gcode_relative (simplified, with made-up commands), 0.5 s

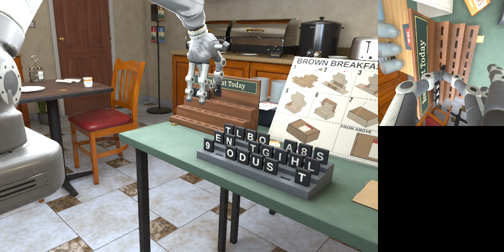R 792 61 178, 48 -4 -88, -87 6 -48, 6, tips 0 -15 176, 30 111 167, 0 14 178, -30 111 168. Base. Camera -73 -571 340, 72 63 -29, 66 -75 1

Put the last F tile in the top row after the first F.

G91 G1 X30.3 Y39.0 Z-19.9 A0.1 B-0.6 C0.2 S0.0
